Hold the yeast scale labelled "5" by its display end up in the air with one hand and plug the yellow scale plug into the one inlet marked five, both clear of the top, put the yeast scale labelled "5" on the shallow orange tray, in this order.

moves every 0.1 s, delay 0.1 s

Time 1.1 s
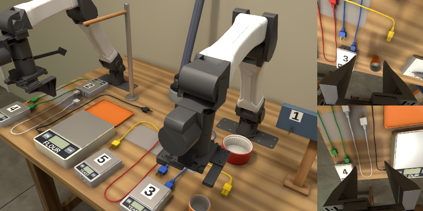C533 R406621451502600501580499440075 L525622364500600502581501441075

hold
R500500487495499499500 L490501507499500502500
R501499466488496498500 L474502518497501505500
R500502452481495496500 L460502529496502508500
R499508449477493493500 L451500536495502510500
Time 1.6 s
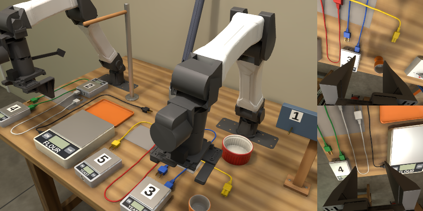C533 R407620441504599487581489443075 L517624370496600500580503440075

R501511450474491490500 L448500539494502511500
R503510449473490488500 L448500541494502510500
R504509449474490486500 L450504540495501509500
R506509445476490484500 L449510539496501508500
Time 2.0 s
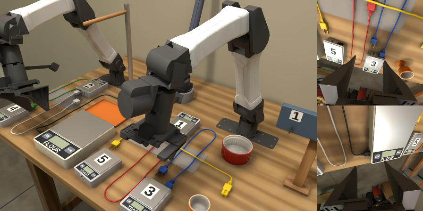C533 R409622422522587456583459462075 L497625385483598493577508437075

R512509443480492479500 L448510538495502508500
R517508446486495474500 L446507536495502508500
R522509447491498471500 L453510532496501507500
R526510446495501471500 L462515524497500505500
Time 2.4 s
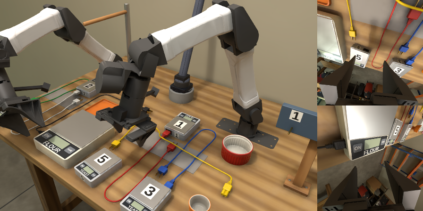C533 R414626401550564442567429480075 L477628399472595488574514434075

R532513449500503470500 L475513515498500503500
R537517454504505469500 L486508507
R537518463505506473500
R531515472504505481500
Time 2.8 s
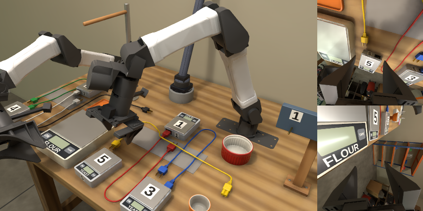C533 R426630383566542438534409475075 L472631404470595488574514434075

R522512483503502489500
hold
hold
hold
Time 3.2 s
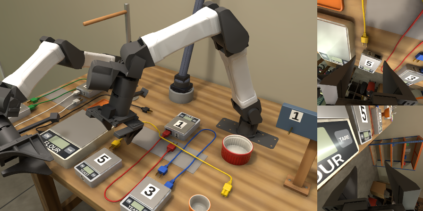C533 R431632379568538437526408472075 L472631404470595488574515434075

L497518491497504498463
L498535486495508496500
L499542489497507496500
L500537492
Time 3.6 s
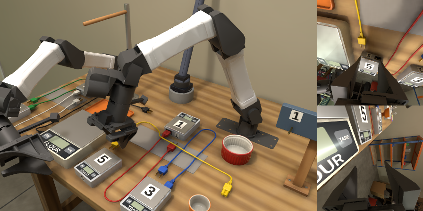C533 R431632379568538437526408472075 L471639401471595487568511428038

L496525491500500499500
L492513490500500501500
L490507486500501500500
L486506481499501499500
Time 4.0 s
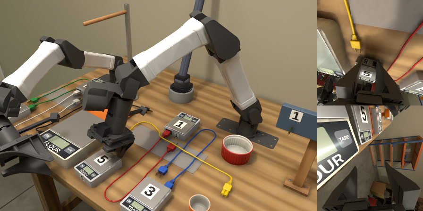C533 R431632379568538437526408472075 L470644399472595488568511427038

L482506477498501500500
L479506476498502502500
L477506474498503503500
L476506472
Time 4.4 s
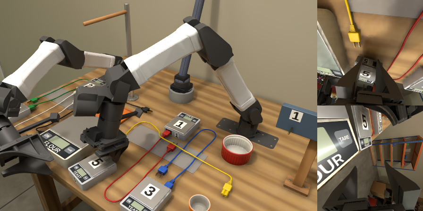C533 R431632379568538437526408472075 L466644394475596490566509425038

L476505472497502504500
L477505473497502504500
L480505476
L484506479498501503500
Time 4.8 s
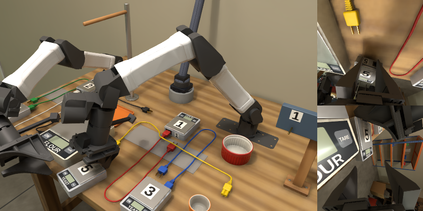C533 R431632379568538437526408472075 L460644388473596490563510423038

L490507485
hold
hold
hold
R497508498500500493500 L511492498499498500500
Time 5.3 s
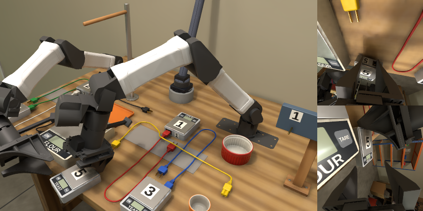C533 R431632379568538437526408472075 L458643385472595489563510423038

R493512497501500489500 L525477500498497500500
R495517495502499488500 L539467498496496501500
R498518494502499489500 L544461493495496504500
R509518492503500492500 L549466488494495504500
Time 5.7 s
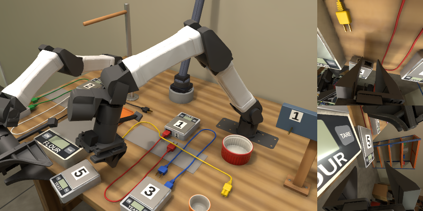C533 R431636377573530439514405470075 L472636385473595487566508425038

R518517489503500496500 L554475487495494502500
R522513486501499499500 L557485489496493501500
R523511484500499500500 L561491491496493500500
R520512485 L561494491496493499500
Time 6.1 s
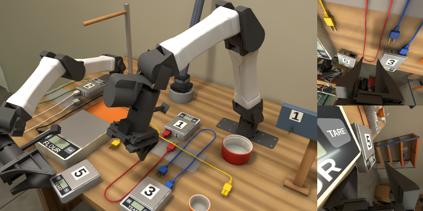C533 R437638372574528439511405470075 L493629381473594479572506431038

R515511489501500500460 L560495490496493500500
R509502494502500500460 L559496489496493501500
R504492496501501500460 L560497489496494501500
R502491498502501500500 L560499489496494500500
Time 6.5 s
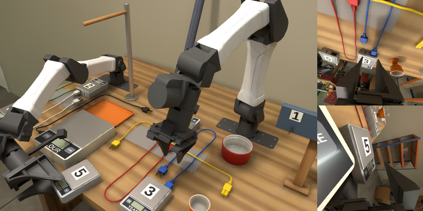C533 R440638370575528440511405469075 L517628377476593473579503439038

R501489498 L559502490497494500500
R501485498 L556506491497494501500
R499479497498500501460 L553509491497494501500
R494471500497500500465 L541513492497495501500
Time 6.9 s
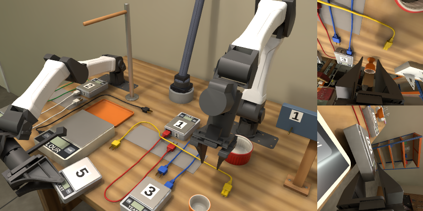C533 R440637370575529440509406466026 L539630373479592467584499446038

R490461502495500499500 L529516493498497501500
R487453503493500497500 L516512496
R487448504492500496500 L506504499499500501500
R489449505491499496500
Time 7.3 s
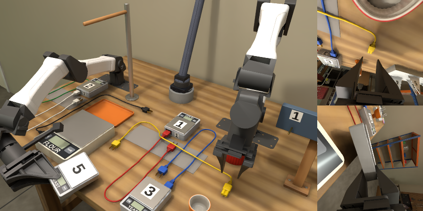C533 R437631371574526438507406468025 L547635371481591465586499449038

R492454505
R495464504494498497500
hold
R500474502495498498500
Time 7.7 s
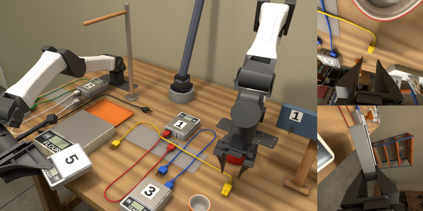C533 R434626372574523437505405470025 L547635371481591464586499449038

hold
hold
R496458511495497497500 L500514500504505500500
R492442519496496495500 L500527500507509499500
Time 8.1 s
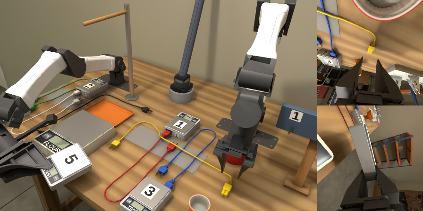C533 R434624372575522437504404471025 L547636371480592466585499448038

R486440531499496492500 L501533500507507498500
R482448539502497490500 L502529501504504499500
R484452546503498490500 L502522502
R490456549504498491500 L501516502501501500462
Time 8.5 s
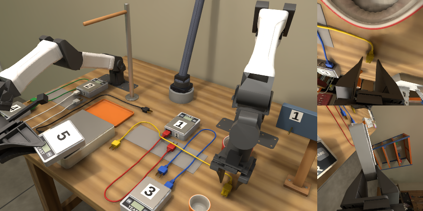C533 R428613384577520440496407464025 L548645371480594472582500442038

R497466552508499491500 L501511502
R503477552512500492500
R509482553515500494500
R512482549514501498500 L499502502501501501500
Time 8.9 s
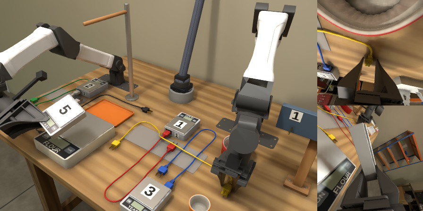C533 R428610404579526445490416446025 L548647370480594472582500442020

R516484546514502501500 L495482505502501502500
R520488544515503503500 L491459510504502503500
R526494542517504504500 L483442521507503505500
R531499539518504504500 L475441532511505506500
